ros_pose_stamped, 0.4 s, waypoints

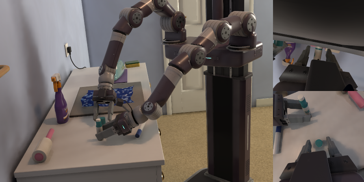R 606 -170 33, 56 37 -75, 55 -84 0, 54. L 704 -66 30, 57 -72 -39, 78 62 -1, 56. Camera 1481 936 608, -67 -67 -32, -69 72 -8
right_pose: {position: {x: 0.6063, y: -0.1698, z: 0.0334}, orientation: {x: -0.895, y: -0.267, z: -0.342, w: 0.102}}
right_gripper: {position: 0.0539}
left_pose: {position: {x: 0.7036, y: -0.0662, z: 0.0302}, orientation: {x: 0.360, y: 0.751, z: -0.243, w: 0.497}}
left_gripper: {position: 0.0564}

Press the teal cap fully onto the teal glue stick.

right_pose: {position: {x: 0.6089, y: -0.1685, z: 0.0265}, orientation: {x: -0.895, y: -0.267, z: -0.343, w: 0.102}}
left_pose: {position: {x: 0.7083, y: -0.0724, z: 0.0271}, orientation: {x: 0.359, y: 0.751, z: -0.242, w: 0.499}}
